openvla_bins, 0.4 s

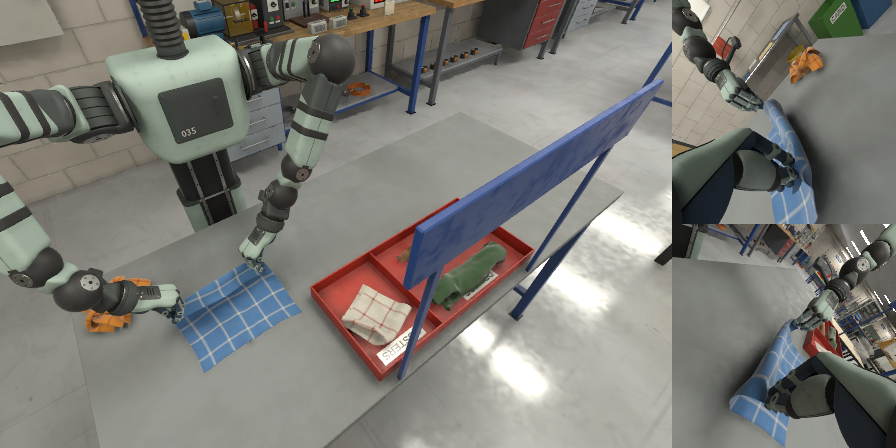R -359 193 750, 1 70 72, 86 -37 35, 0, tips 14 30 106, 18 42 105, 4 42 107, -11 38 102. L -198 98 855, 1 70 71, 71 -50 49, 0, tips 12 -38 104, 20 -46 107, 4 -33 103, -10 -38 102. Base. Camera 770, -1 -69 -72

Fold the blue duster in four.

126 127 129 128 128 128 0 128 128 128 128 128 128 128 128 128 128 128 128 127 127 130 128 128 128 0 128 128 128 128 128 128 128 128 128 128 128 128 128 128 128
